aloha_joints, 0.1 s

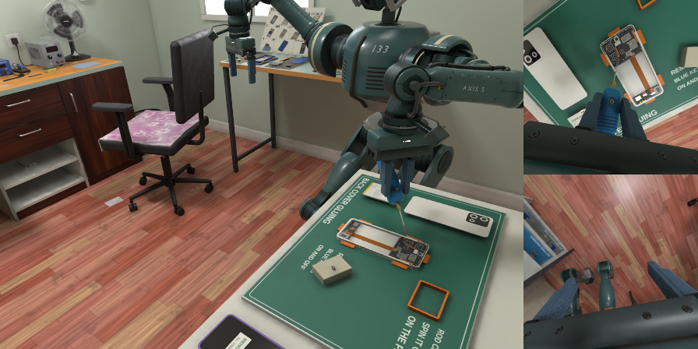R joints -26 135 40 109 -51 82 -138, 398 -251 193, 0 0 -100, 0 -100 0, 110. L joints 110 72 -100 103 93 -98 -84, 432 399 101, 3 8 -100, 92 -40 0, 29. Torso joints 254. Base. Camera 967 781 492, -45 -75 -49, -84 54 -5
[1.922, 1.252, -1.746, 1.790, 1.624, -1.716, -1.457, 0.26, -0.453, 2.358, 0.701, 1.895, -0.885, 1.437, -2.415, 1.00, 0.254, 0.000, 0.000, 0.000]

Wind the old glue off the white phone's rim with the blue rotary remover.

[1.883, 1.113, -1.730, 1.614, 1.622, -1.694, -1.495, 0.00, -0.453, 2.358, 0.701, 1.895, -0.885, 1.437, -2.415, 1.00, 0.254, 0.000, 0.000, 0.000]
